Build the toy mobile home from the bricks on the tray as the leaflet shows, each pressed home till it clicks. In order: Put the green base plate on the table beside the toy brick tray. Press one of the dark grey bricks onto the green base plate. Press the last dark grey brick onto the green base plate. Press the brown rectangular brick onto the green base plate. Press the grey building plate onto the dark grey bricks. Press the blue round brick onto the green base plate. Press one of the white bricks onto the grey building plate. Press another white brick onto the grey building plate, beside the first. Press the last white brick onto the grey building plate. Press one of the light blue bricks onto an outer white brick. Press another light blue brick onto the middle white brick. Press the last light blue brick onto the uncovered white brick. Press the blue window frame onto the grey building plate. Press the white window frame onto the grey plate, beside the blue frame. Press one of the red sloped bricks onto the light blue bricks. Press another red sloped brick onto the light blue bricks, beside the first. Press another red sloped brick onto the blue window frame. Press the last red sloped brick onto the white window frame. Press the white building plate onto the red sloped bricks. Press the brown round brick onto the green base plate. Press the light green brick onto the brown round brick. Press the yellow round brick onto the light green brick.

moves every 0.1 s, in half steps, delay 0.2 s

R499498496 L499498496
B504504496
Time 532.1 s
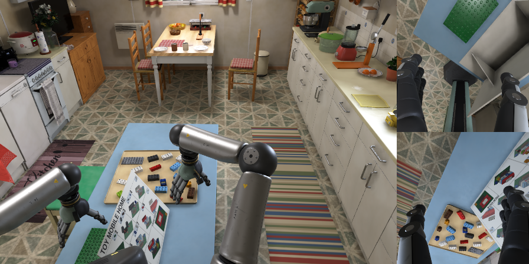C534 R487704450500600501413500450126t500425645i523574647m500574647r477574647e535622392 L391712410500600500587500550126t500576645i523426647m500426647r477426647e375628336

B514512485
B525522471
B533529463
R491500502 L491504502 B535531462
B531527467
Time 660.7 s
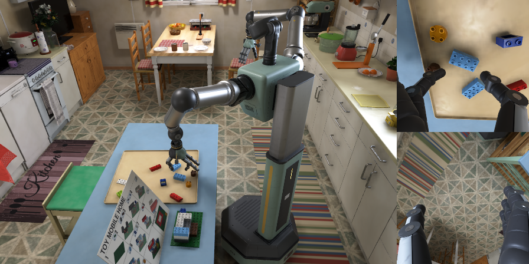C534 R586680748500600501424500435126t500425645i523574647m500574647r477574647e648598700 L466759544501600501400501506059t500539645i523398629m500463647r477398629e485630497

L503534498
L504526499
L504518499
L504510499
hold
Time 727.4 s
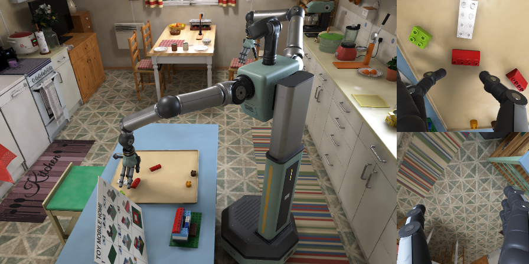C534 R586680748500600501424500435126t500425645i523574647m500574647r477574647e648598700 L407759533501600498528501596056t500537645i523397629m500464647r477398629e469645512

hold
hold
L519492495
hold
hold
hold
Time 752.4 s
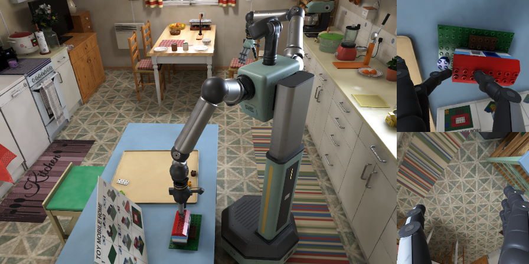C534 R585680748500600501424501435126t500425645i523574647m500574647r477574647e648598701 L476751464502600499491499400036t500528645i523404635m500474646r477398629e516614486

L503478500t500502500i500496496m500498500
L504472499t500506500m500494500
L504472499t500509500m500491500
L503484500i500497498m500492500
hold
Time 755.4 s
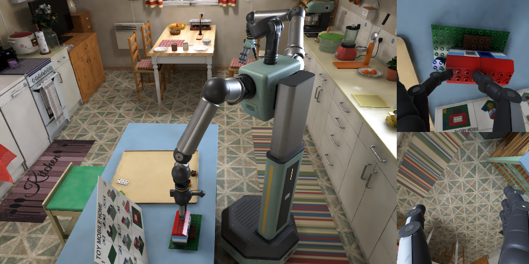C534 R586680749500600500424500435126t500425645i523574647m500574647r477574647e648598701 L477751461499600498490498401031t500525643i523398629m500476644r477399631e516616485

L503522510i500506505r500505503
L503502510t500498502i500506505m500505500r500502501
L505490509t500500502i500507505m500502500
L504482505t500502502i500507504m500497501r500496497
L504466505t500508503i500490492m500489503r500486490
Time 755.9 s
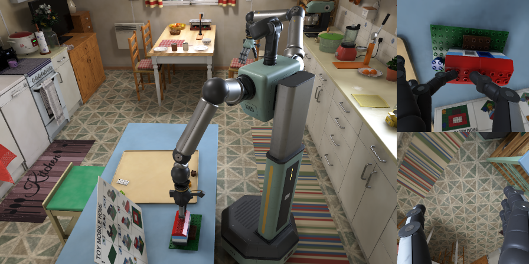C534 R585680748500600501424501435126t500425645i523574647m500574647r477574647e647598700 L477751461500600498490498401017t500520642i523407637m500485644r477414642e516616485

L502456506t500507502r500486490
L502472503i500488491m500493502
L503492500r500496496
Li500498498r500496496
L500502500t500501500r500495496
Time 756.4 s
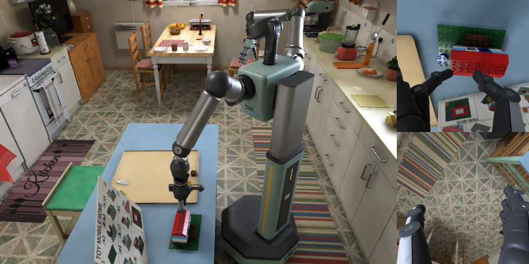C534 R586680748500600501424500435126t500425645i523574647m500574647r477574647e648598701 L476744462500600499490499401034t500526645i523398630m500475647r477402633e519610488

L494502515t500499500
L484504535t500499500
L469506558500506500500
L453510576500514500500t500501500m500499500
L442512591500528500500t500505500m500496500
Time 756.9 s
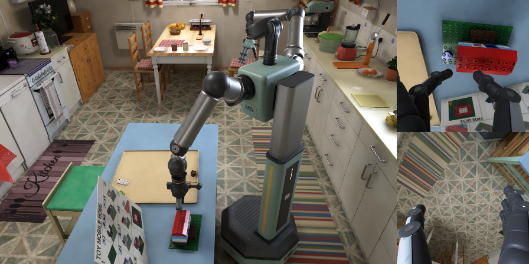C534 R586680748500600501424500435126t500425645i523574647m500574647r477574647e648598701 L473745467500600499489499401034t500526645i523397629m500475647r477397629e518610488

L440512598500544500500t500508500m500492500
L438512602500552500500t500511500m500490500
L438514602501552502500t500510500m500490500
L437512598501550502500
L435512595500550500500e428550521
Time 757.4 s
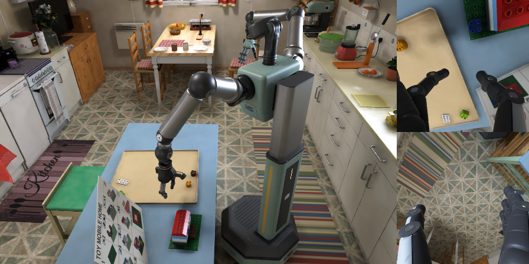C534 R585680748500600501424501435126t500425645i523574647m500574647r477574647e648598701 L456748494500600499455499411049t500534645i523397629m500467647r477397629e504612493

L425512592500552500500m500499500e425564521
L418512583501550502500e424568527
L409514575501550502500
R504502499 L403514564500552500500
L398512552498550501500
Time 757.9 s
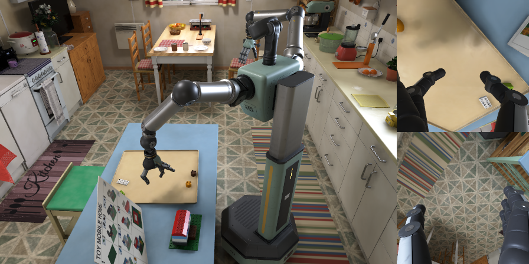C534 R586680748500600501424501435126t500425645i523574647m500574647r477574647e648598700 L434751519500600500418500443059t500539645i523397629m500462647r477397629e488622498

L401510542500548503500
L417508530500540503500
L440508517498530501500
L452508510498526501500e468644546
L459508512498526501500e468626566
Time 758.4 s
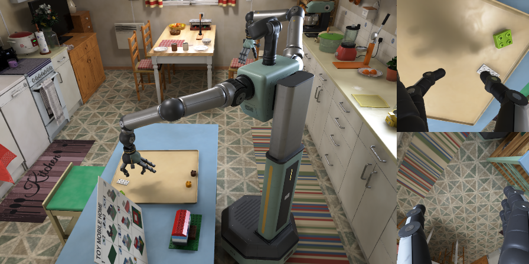C534 R585680748500600501424500435126t500425645i523574647m500574647r477574647e648598700 L406755531500600500401500483059t500539645i523397629m500462647r477397629e472645506

L461510521500520500500e463592588
L466514522500510500500e458562599
L465512520500504503500e456536606
L477512516498504501500e458518612
L490506510
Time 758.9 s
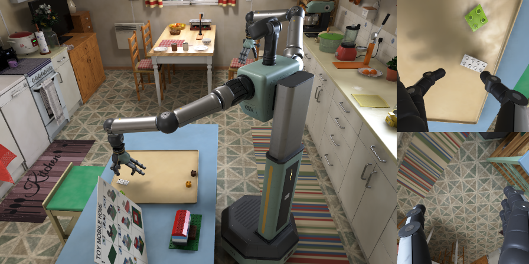C534 R585680748500600501424501435126t500425645i523574647m500574647r477574647e648598700 L393758536502600501400502499059t500539645i523397629m500462647r477397629e465669520

L505506503
L513510500498498501500
L514512504
L515512509e487498554
L517506505e489494537
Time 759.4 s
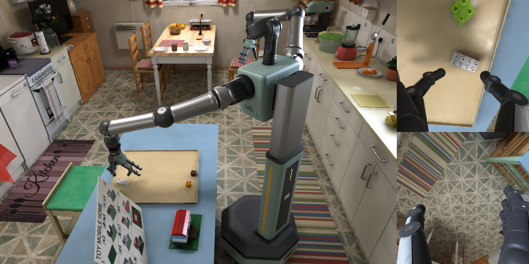C534 R586680748500600501424500435126t500425645i523574647m500574647r477574647e649598700 L388761537502600500400502501059t500539645i523397629m500462647r477397629e459671535

L520500497500500500500e492494532
Le493504533
hold
hold
L528518503500500503500
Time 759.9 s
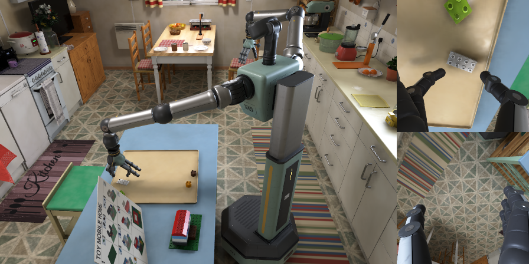C534 R586680748500600501424500435126t500425645i523574647m500574647r477574647e648598700 L386763538502600500400502501059t500539645i523397629m500462647r477397629e457668539

L528530503499498506500
L529532498499498506500
L523530500
L518524501
L515516503
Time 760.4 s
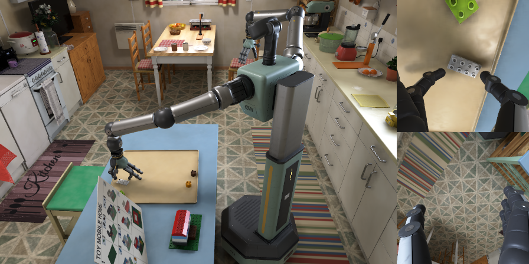C534 R585680748500600501424500435126t500425645i523574647m500574647r477574647e648598700 L388769537499600500400499500059t500539645i523397629m500462647r477397629e460669531

L516508500
hold
hold
Lm500502500
Lm500505500
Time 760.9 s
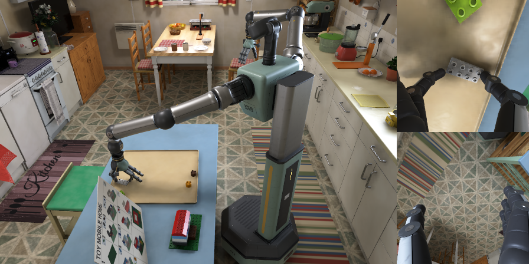C534 R585680748500600501424500435126t500425645i523574647m500574647r477574647e648598700 L388772538499600500400499500059t500539645i523397629m500462647r477397629e460671533

Lm500509500
Lm500511500
Lt500497500m500503500
Lt500492499i500503503m500506498r500503502
L518500501i500505505r500504504
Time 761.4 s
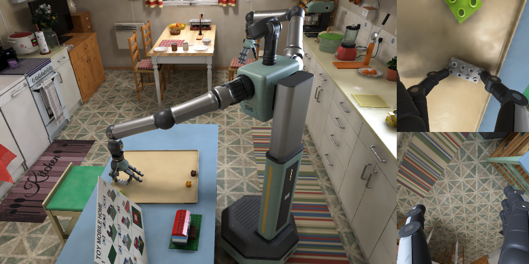C534 R585680748500600501424500435126t500425645i523574647m500574647r477574647e648598700 L388772538499600500400499500052t500539645i523397629m500470647r477397629e460671533

Lt500492499i500506505m500507498r500506505
Lt500493499i500504503m500506499r500506505
Lt500493499i500503502m500507499
Lt500493499i500505503m500508499r500505504
L517498499t500492499i500507505m500509498r500505503
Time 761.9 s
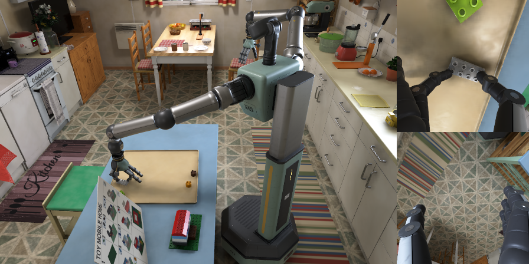C534 R586680748500600501424500435126t500425645i523574647m500574647r477574647e648598700 L388772538499600500400499500041t500532644i523403634m500475645r477404634e460671532

L517482499t500491499i500507504m500511498r500505503
L522462495t500490498i500506504m500512497r500504503
L538454487498496501500t500490498i500507504m500514496r500507504
L555456482500492503500t500490498i500506503r500507504
L562460479501486502500i500507504m500513496r500505503
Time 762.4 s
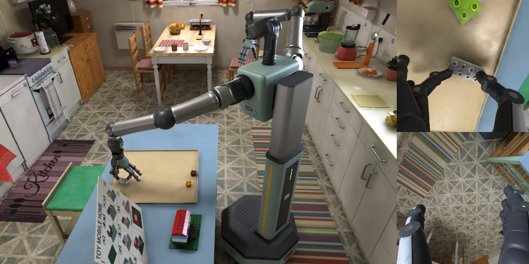C534 R585680748500600501424501435126t500425645i523574647m500574647r477574647e648598700 L390767537499600500400499500040t500531645i523412639m500474646r477410639e461669528

L573466476501472502500t500491498i500506503r500505503
L589472471500460500500t500492498m500512497r500505502
L602476465502452499500i500504502m500511497r500504502e542440449
L610478462502446499500e544432455
L609476454502444499500r500502501e549438459
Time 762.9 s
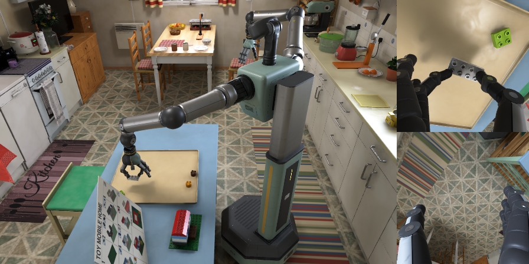C534 R585680748500600501424500435126t500425645i523574647m500574647r477574647e648598700 L410757531497600498403497474040t500531645i523420644m500474646r477419644e473653505

L606476444502444499500
L596476432500444500500
L590478421500444500500
L582478410502442499500
L570478401502442499500
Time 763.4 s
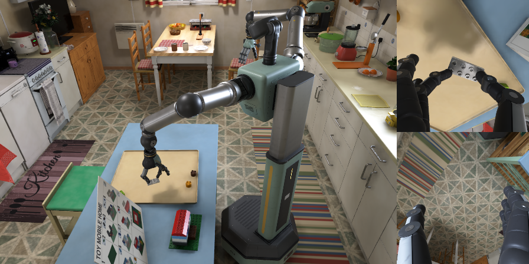C534 R586680748500600501424500435126t500425645i523574647m500574647r477574647e648598701 L438751516498600497430497429040t500531645i523422645m500474646r477421645e491632491

L563478396500444500500e557482478
L561480396500446500500e549494482
L559480394500444500500e549492484
L558478393499444498500e541494488
L557480394499446498500
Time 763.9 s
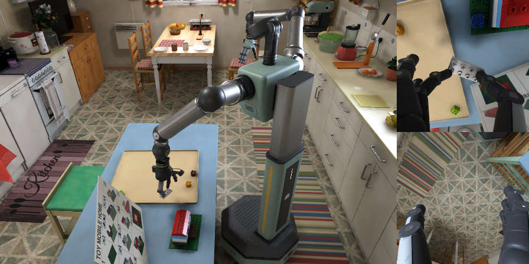C534 R585680748500600501424500435126t500425645i523574647m500574647r477574647e648598701 L457745485499600497483497402040t500531645i523422645m500474646r477421645e516621483

L558482396500446500500
L554488404500460500500t500493498m500510497r500501500
L544498420
L533512441
L519524470t500492499m500511497
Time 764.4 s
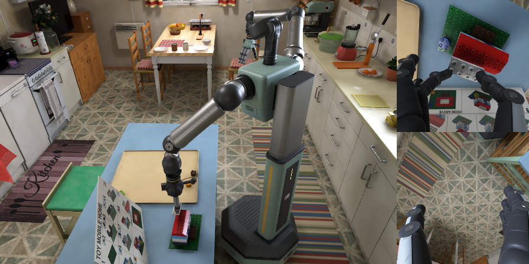C534 R586680748500600501424500435126t500425645i523574647m500574647r477574647e648598701 L470741461501600497521497402040t500531644i523422645m500474646r477422645e528620480

L510520487m500512497
L503508498
Lt500492498
L504500499t500493498m500510497
Lm500509498
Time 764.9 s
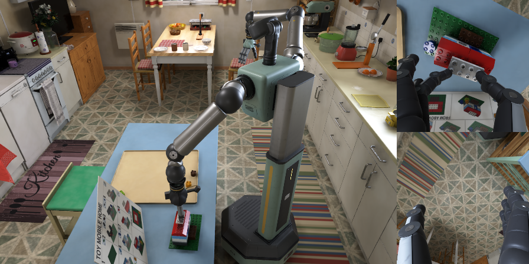C534 R585680748500600501424501435126t500425645i523574647m500574647r477574647e648598701 L473744455501600497521497402040t500531645i523422645m500474646r477423645e528622479

L504504499501498502500t500494499
L504512499504498505500
L504514499504498505500
L504514499m500508498
L504514499t500495499
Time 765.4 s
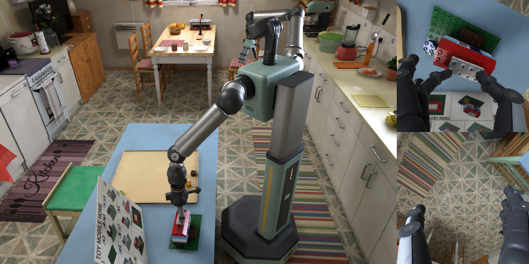C534 R585680748500600501424500435126t500425645i523574647m500574647r477574647e648598701 L474746454499600498522499402040t500531645i523422645m500474646r477423645e529623479

L503514500m500507498
L503510500r500499500
L503504500i500499500
Lr500498499
hold
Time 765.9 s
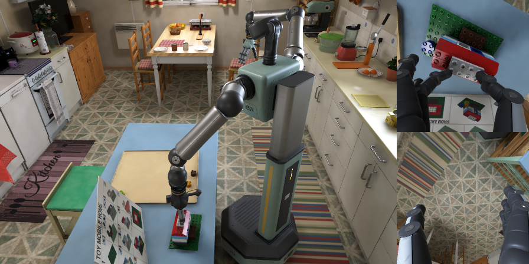C534 R585680748500600501424500435126t500425645i523574647m500574647r477574647e648598701 L474749454499600499522499403040t500531645i523422645m500474646r477422645e529625478

Li500501500m500508498r500501500
L503508500
L503514500
L503520500t500494499m500509498
L504524502t500492498m500511497
L505526503t500490498m500513497
L505528503m500514497
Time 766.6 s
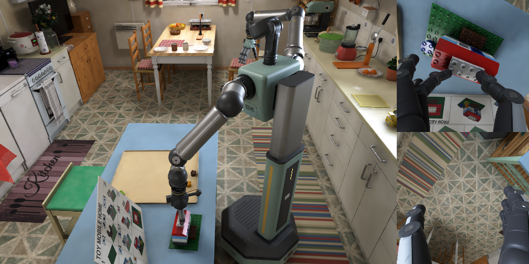C534 R586680748500600501424500435126t500425645i523574647m500574647r477574647e648598701 L474750454498600498522499403040t500531645i523422645m500474645r477422645e528626478

L505530503
hold
hold
L504512499
L503498498m500513498e490506500
